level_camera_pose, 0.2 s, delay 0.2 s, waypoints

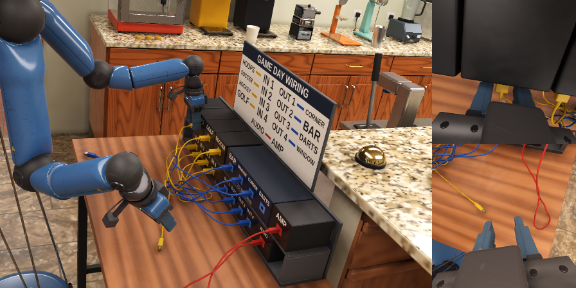R -31 669 914, 38 81 45, 74 2 -67, 34. L 20 713 1578, 13 99 6, 36 0 -93, 34. Base. Camera 1662, 6 44 89, 99 -14 0
R492667479538581545574502433034 L505678645513599506536500407034 B500500500

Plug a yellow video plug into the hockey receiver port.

R492667478538581545574502433034 L503674643513599505536500407034
